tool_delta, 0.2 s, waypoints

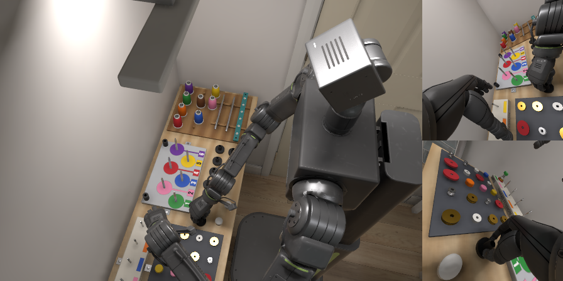R -36 1178 441, 1 100 0, -85 1 -52, 7, tips 13 25 105, 13 54 105, 5 36 63, -8 34 55, -18 33 50. L -144 1005 353, 0 100 0, 39 0 -92, 81, tips 13 10 103, 18 -89 104, 3 -89 105, -11 -90 102, -24 -88 86. Base. Camera 1201, 0 83 56, 100 0 0

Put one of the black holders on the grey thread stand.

R500500501500500500493t500505500i500495500m500500500r500500500l500500500 L500500500 B500500500
